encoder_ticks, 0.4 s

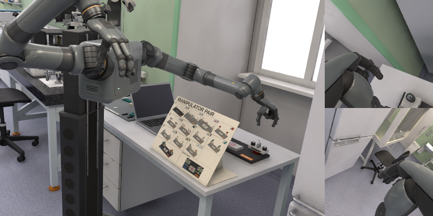R joints 109 142 -75 113 -73 88 -172, 337 -447 531, 0 1 -100, 98 -19 0, 96, tips 17 -13 122, 29 106 123, 6 107 125, -18 107 121. L joints 44 57 -45 82 37 -69 64, 701 384 182, -1 0 -100, -86 -51 1, 37, tips 17 -8 123, 27 -80 125, 6 -44 75, -13 -40 67. Torso joints 680. Base. Camera 823 -1218 715, -37 87 -31, 91 41 7
3289,3662,1192,3328,1213,3050,86,96,17,-13,122,29,106,123,6,107,125,-18,107,121,2547,2691,1541,2976,2473,1259,2780,37,17,-8,123,27,-80,125,6,-44,75,-13,-40,67,680,0,0,2048

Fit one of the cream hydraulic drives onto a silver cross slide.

3289,3662,1192,3329,1213,3049,86,96,17,-13,122,29,106,124,6,107,125,-18,107,121,2555,2827,1621,3061,2726,1323,2426,29,17,-16,123,26,-78,125,6,-44,75,-13,-40,66,680,0,0,2048
